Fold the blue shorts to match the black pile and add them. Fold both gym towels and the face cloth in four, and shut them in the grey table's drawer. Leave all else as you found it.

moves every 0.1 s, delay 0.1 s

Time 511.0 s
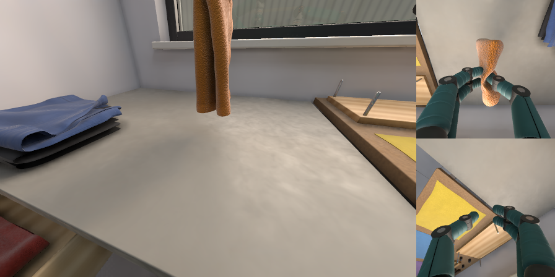C532 R563491294507598521451485586024t500479645i512520646m488520646e621446241 L503474331501600500407501538004t500509645i512489646m488488646e433433309 E514532

hold
hold
B499500503
B498500512
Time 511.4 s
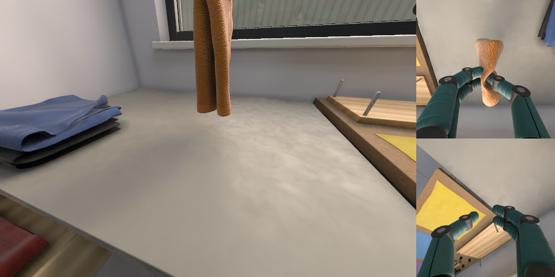C532 R563491294507598521451485586024t500479645i512520646m488520646e621446241 L503474331501600500407501538004t500509645i512489646m488488646e433433309 E514532

B497500523
B495500534
B493501543
B492501552
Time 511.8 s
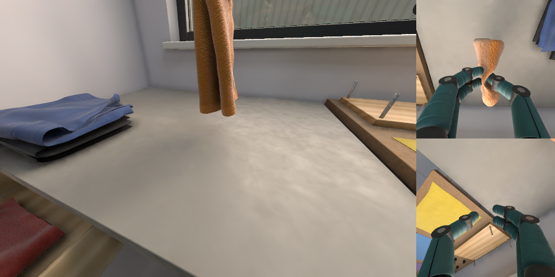C533 R568490296507598521449485585024t500479645i512520646m488520646e627445245 L507473333501600500407501536004t500509645i512489646m488488646e437432309 E514532

B491500560
B490500567
B489500572
B489500577
